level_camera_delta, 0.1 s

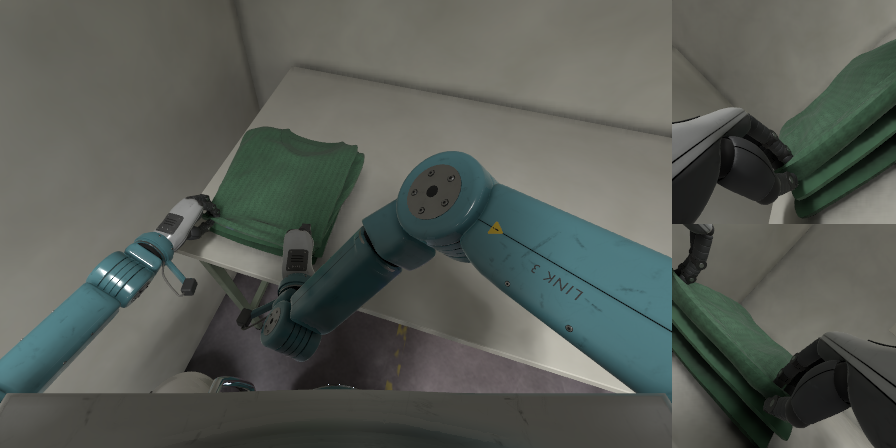R -70 564 307, 2 84 54, 3 -54 84, 8, tips 17 36 124, 21 60 126, 4 58 125. L -269 563 375, 14 84 53, -23 55 -81, 4, tips 12 -40 123, 21 -57 125, 4 -61 126. Base. Head 0 57. Camera 1423, 0 84 54, 100 0 0

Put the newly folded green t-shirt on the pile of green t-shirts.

R500499501500500500506t496495500i500501500m500503501 L499499500500500500506t503507502i500497500m500501499 B500500500
